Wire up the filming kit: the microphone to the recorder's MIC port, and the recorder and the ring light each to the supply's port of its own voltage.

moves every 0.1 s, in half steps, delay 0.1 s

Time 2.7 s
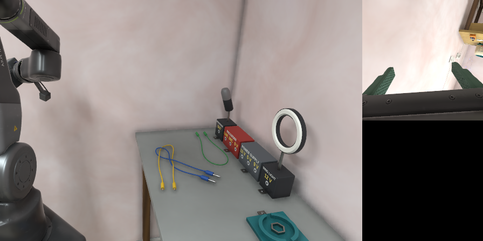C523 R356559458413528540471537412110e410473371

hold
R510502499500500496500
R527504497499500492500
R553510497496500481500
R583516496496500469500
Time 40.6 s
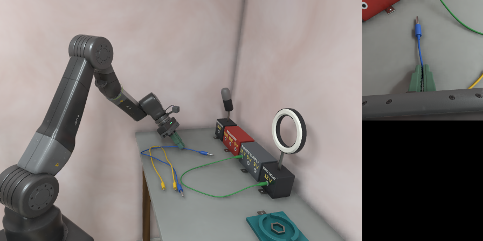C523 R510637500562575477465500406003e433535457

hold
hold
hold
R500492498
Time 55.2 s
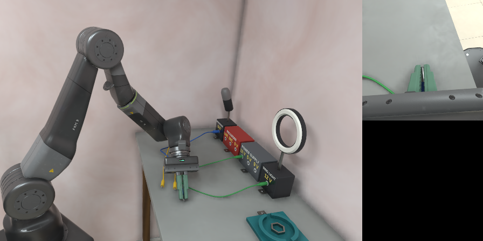C523 R510638416511575434401500483005e447527430

R499500492
hold
hold
R500498500500500500531
hold
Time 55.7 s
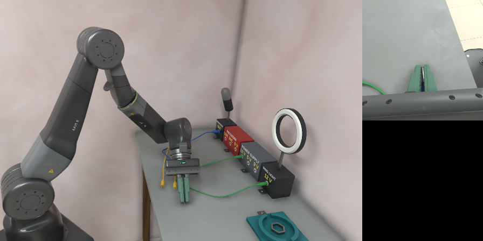C523 R510639414511575434401500483005e448527430

hold
hold
hold
hold
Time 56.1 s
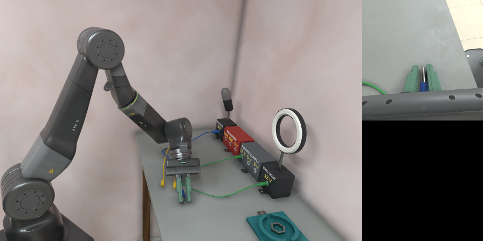C523 R510639414511575434401499483035e448527430

R498498502
R495496509
R493494521
R492496531
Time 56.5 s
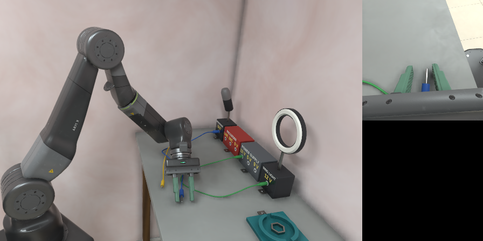C523 R510638416511575434401500483036e447527431

R490498535
R492500529
R496502520
hold
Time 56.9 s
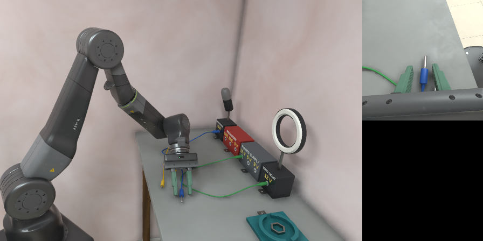C523 R509638423511574434402500483036e447528434

R498500502
hold
hold
R496500500502504500500
R496500501502510500500
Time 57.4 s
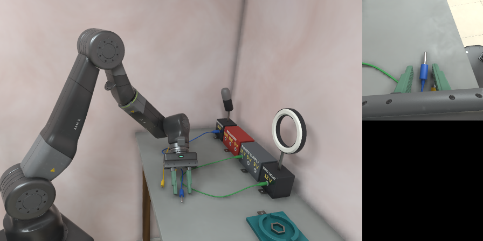C523 R509638424511575434401499483036e447528434

R496500501500514500500
R496500501500514500500
R496498501500512498500
R496498503500512498500
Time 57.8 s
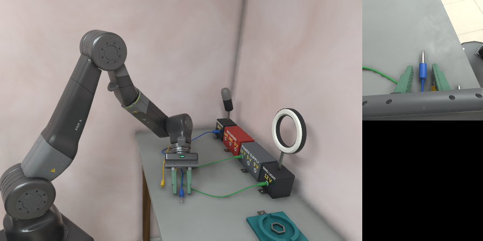C523 R508639424504575434400500493036e448529435

R496500501
hold
hold
R498498500500500500464
hold
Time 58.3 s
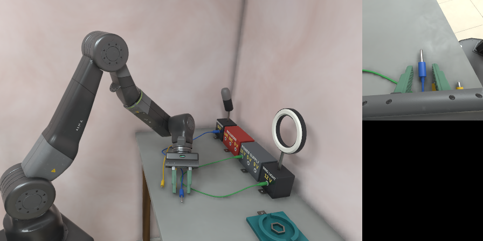C523 R508639425502575434400500497036e449530435

hold
hold
hold
hold
hold
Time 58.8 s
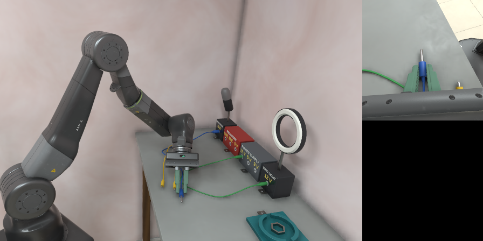C523 R508639425502575434400500497014e449530435

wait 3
R500484500
R501468506500498500500
R507454523500482500500
R517446540500462500500
R521448557500448500500
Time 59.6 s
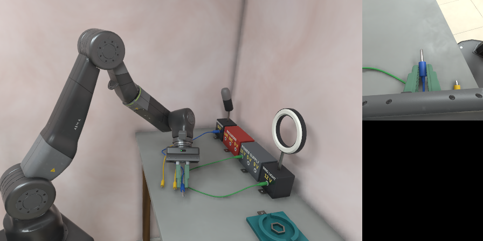C523 R510631429508575434401500487014e443526434

R526458568500442500500
R529468574500438500500
R530476578500436500500
R530484582500436500500
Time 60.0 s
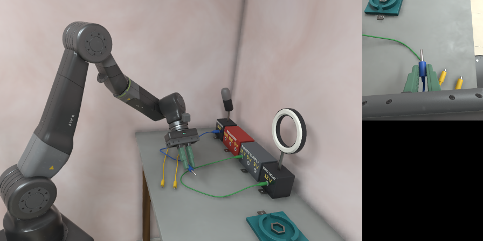C523 R516623444536575444416499445014e436524434

R532490585500438500500
R533494587502438498500
R535498589502438498500
R537504589502438500500
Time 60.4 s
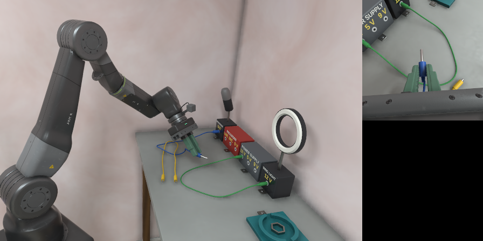C523 R524621463558575467451499413013e435523435

R539510590502438500500
R539516588502438500500
R542520586502440500500
R546524580502444500500
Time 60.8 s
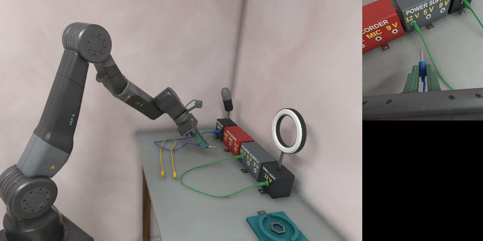C523 R533624483566575497497499400013e439527438

R549530573502452500500
R550528555502472500500
R546524538500490500500
R533516522
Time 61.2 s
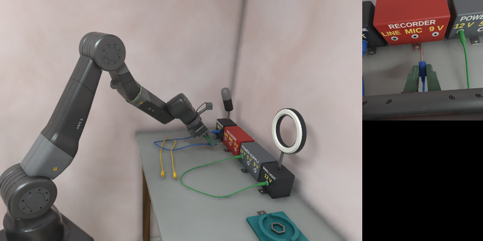C523 R544630498564575516525500403014e448534444

R521508511
R510502501
R502500498
hold
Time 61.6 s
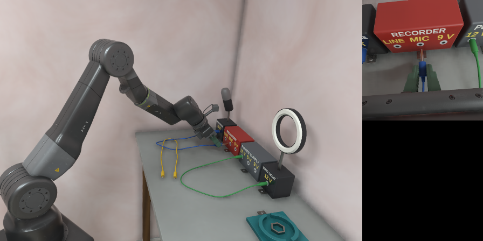C523 R549632500564575516526499403014e451536446

hold
hold
R502498502
R505498505
R507498505
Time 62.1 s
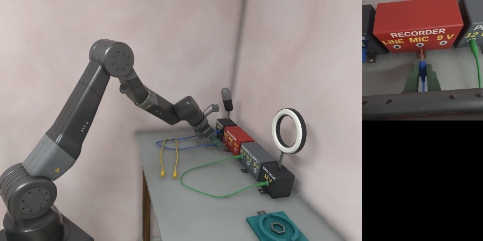C523 R549632500564575516526499403014e451537446

R508498503
R510498501
R510498501
R510498501
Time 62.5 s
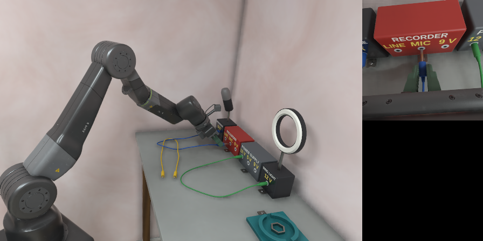C523 R551632501564575516525499403014e452538447

R510498501
R510498501
R510498501
R510498501
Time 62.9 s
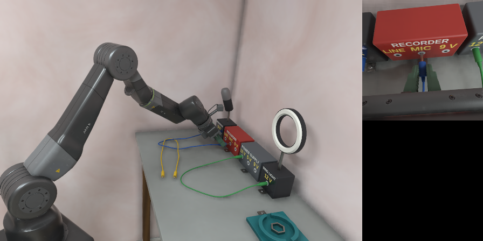C523 R554632502564575516526499403014e454539448

R510498501
R512498503
R512498503
R512498501
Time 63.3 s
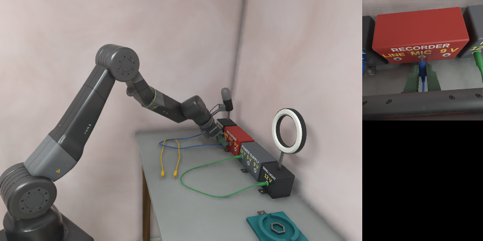C523 R556632503564576516525499403013e455540449

R516498504
R518498504
R516498504
R516498504
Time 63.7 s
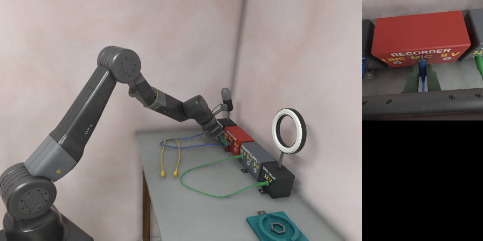C523 R558632503563576516525499403013e456542449

R516498504
R520498504
R523498507
R529498508
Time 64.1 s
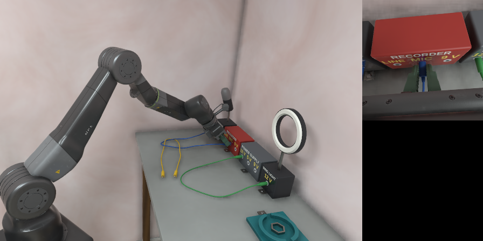C523 R558632503562577516525499403014e456542450

R502500500502500498500
hold
R502500498500500496500
hold
